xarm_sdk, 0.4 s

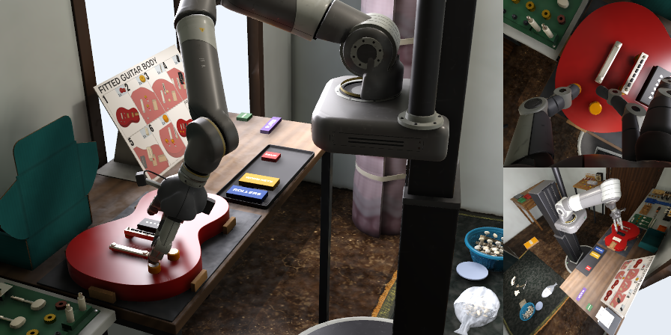R 446 364 86, 44 15 -88, 27 -96 -3, 29, tips 0 -26 174, 30 123 158, 0 27 178, -30 124 157. Base. Camera -62 1448 855, 24 -86 -45, -97 -25 -3
arm.set_servo_cartesian([446.5, 364.5, 85.6, -177.9, -27.8, 14.7])
arm.set_gripper_position(163)
arm.move_thumb(0.0, -26.1, 173.6)
arm.move_index(30.3, 123.5, 158.2)
arm.move_middle(0.0, 26.5, 178.1)
arm.move_ring(-30.3, 124.3, 157.4)
base.move(0.0, 0.0, 0.0)

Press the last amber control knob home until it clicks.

arm.set_servo_cartesian([447.1, 360.3, 74.5, -179.9, -27.0, 15.1])
arm.set_gripper_position(297)
arm.move_thumb(0.0, -45.3, 177.8)
arm.move_index(30.3, 125.6, 156.6)
arm.move_middle(0.0, 37.5, 178.1)
arm.move_ring(-30.3, 123.5, 157.5)
base.move(0.1, 0.0, 0.0)
